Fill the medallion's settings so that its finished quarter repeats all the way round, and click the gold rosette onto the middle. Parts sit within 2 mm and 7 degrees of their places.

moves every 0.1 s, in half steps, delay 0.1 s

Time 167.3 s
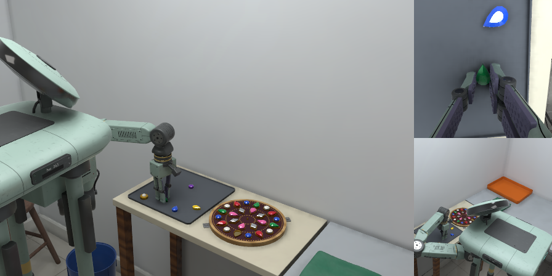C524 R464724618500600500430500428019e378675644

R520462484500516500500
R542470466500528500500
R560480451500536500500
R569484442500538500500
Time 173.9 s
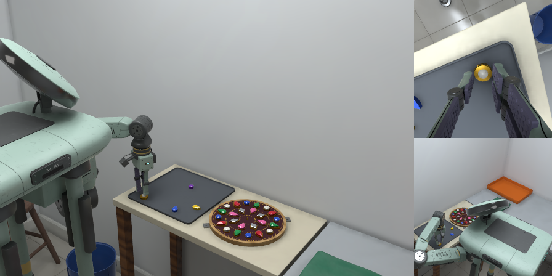C524 R445719621500600500449500586027e357673635

hold
R500508500
R500520500500502500500
R500526500
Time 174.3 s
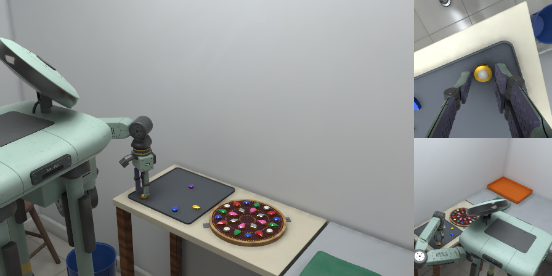C524 R445720621500600500449500586034e357673635

R500524500
R500514500
hold
hold
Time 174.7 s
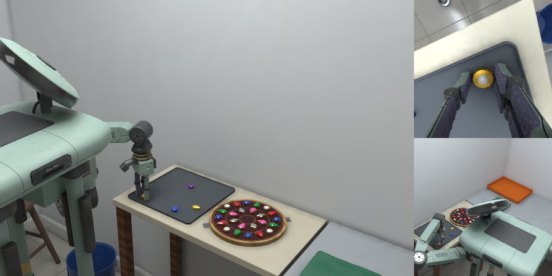C524 R445724622500600500450500586034e357676636

hold
R500500500500500500486
hold
hold
hold
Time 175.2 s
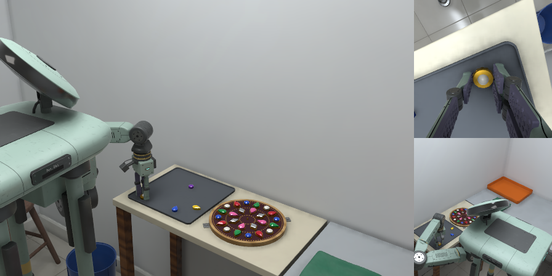C524 R445724621500600500450500586029e357676636

hold
hold
R500490500
R500472500
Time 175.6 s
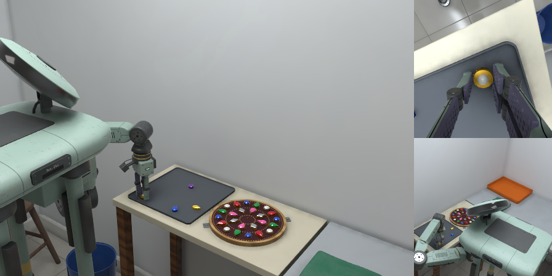C524 R445724621500600500450500586028e357676636

R516462493
R545466482500502500500
R576474471500506500500
R594482463500506500500
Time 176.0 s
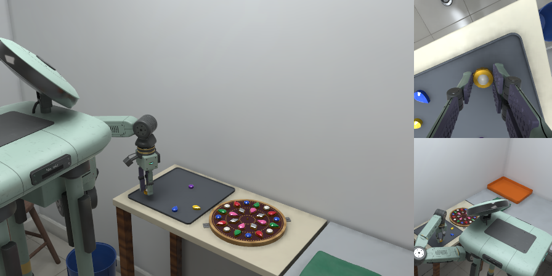C524 R451717619500600500450500587028e362671637

R601486458500506500500
R607488457501506498500e624464520
R606492459501506498500e619468509
R609492458499506497500
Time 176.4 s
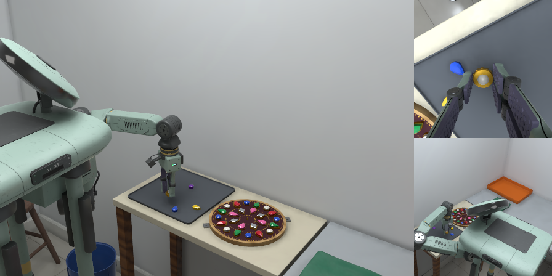C524 R473714610499600500455500589028e386664644

R606494459499506497500
R606494459501506498500
R607496457501506498500
R604498458499506497500
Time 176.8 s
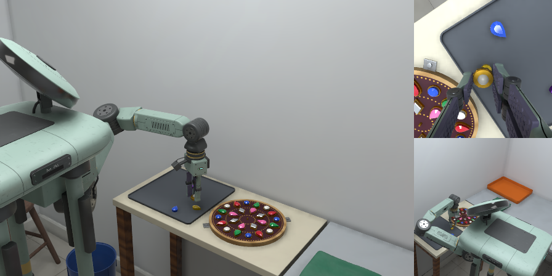C524 R496712601499600500459499591028e413660643

R605498460499506497500
R608500460501506498500
R609502458501506498500
R609504458501506498500
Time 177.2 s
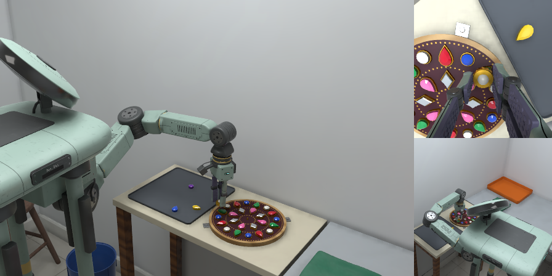C524 R518712592499600500463500593028e436659636

R601508463501506498500
R581514470499506497500
R552520481499504497500
R525524493
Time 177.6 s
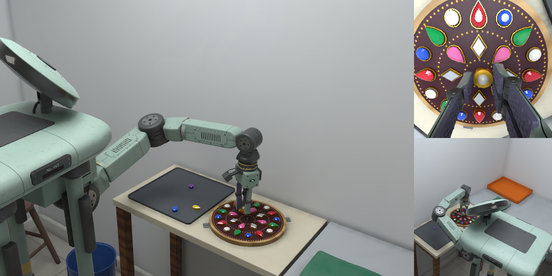C524 R536713585499600500466500594028e455662625

R506520501
hold
hold
hold
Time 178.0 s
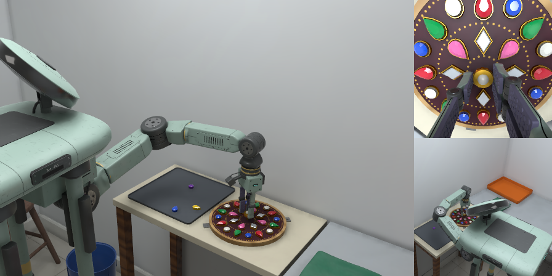C524 R539717584500600500467500594028e458664624

R499506502
R499512502
R500514500
R500514500
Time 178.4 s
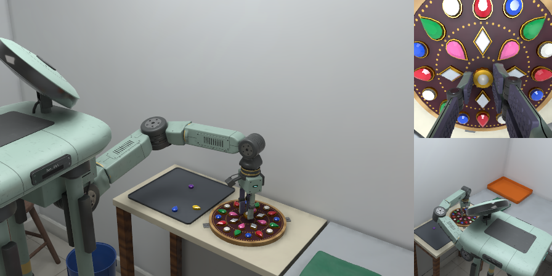C524 R539719585500600500467500594028e458664624

R500514500
R500512500
R500508500
hold
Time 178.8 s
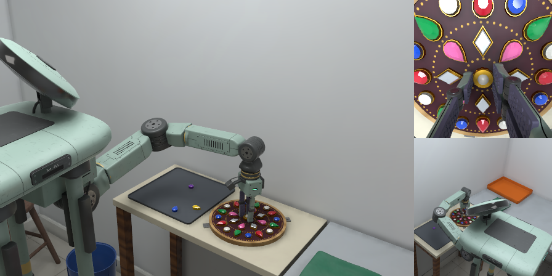C524 R539721584500600500467500594028e458666625

hold
R500506500
R500510500
R500514500
R500516500
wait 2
R501510503
R501506503
R500500500
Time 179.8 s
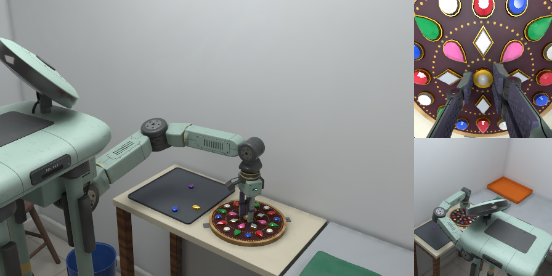C524 R539721584500600500467500594028e458666625

R500496500
hold
hold
R500500500
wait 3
R500500500500500500510
R500500500500500500505
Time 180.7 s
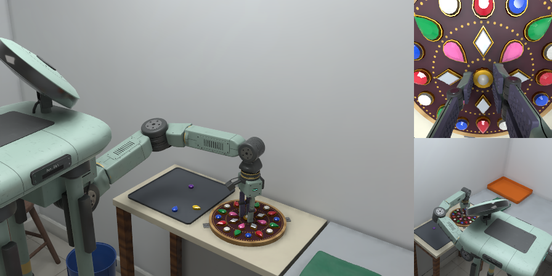C524 R539721584500600500467500594028e458666625

hold
hold
R500492500
R499474502
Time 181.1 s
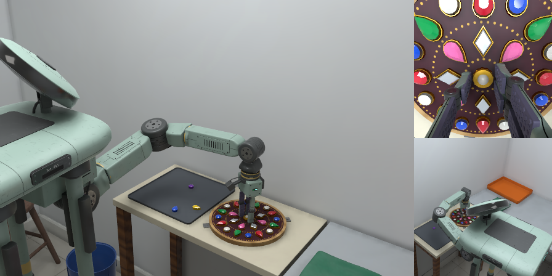C524 R539721584500600500467500594033e458666625

R499466502
R500478500
hold
hold
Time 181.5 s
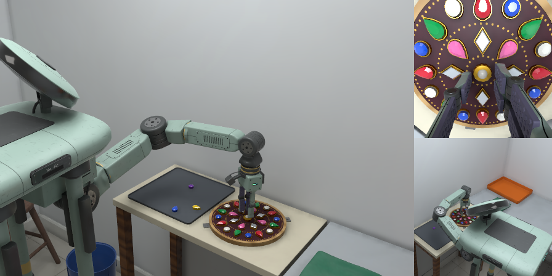C524 R538716584500600500467500594033e457664624

hold
R500476500500500500540
R497454501500500500540
R482446495500500500540
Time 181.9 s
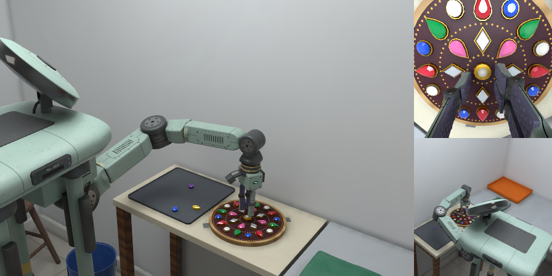C524 R539715585500600500467500594034e458663624

R466452488500500500540
R454450483500500500540
R449446480500500500540
R446446481502500501540
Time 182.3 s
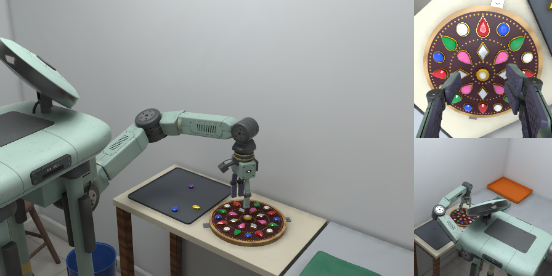C524 R531702582501600500467500594069e453657624

R448446482499500502540
R456456484499500502538
R471470491
R487486495
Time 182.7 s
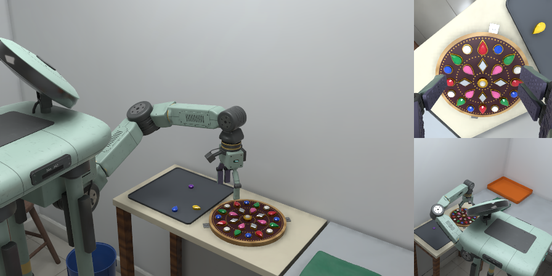C524 R522693579501600500467500594100e447651626

R497494498
hold
R500500500
hold
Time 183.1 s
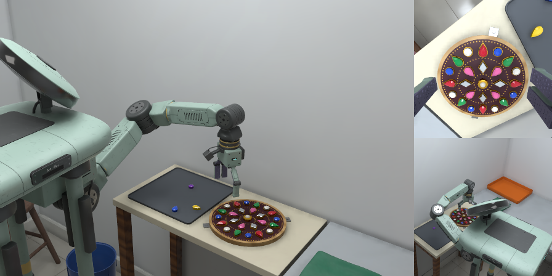C524 R520691578500600500467500594120e446650626

hold
hold
hold
hold
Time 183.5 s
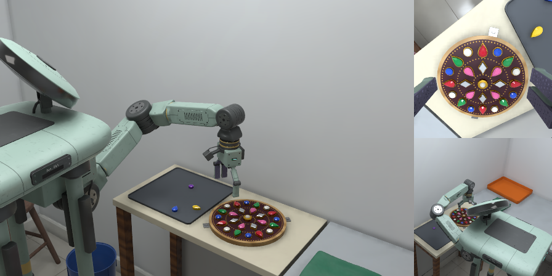C524 R520691578500600500467500594120e446650626

hold
hold
hold
hold
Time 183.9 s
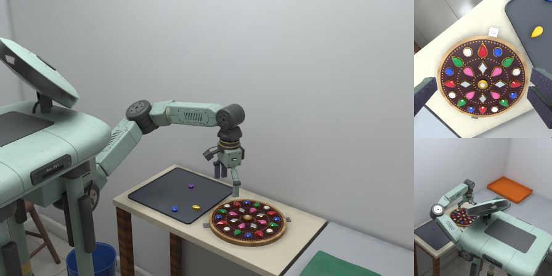C524 R520691578500600500467500594120e446650626

done
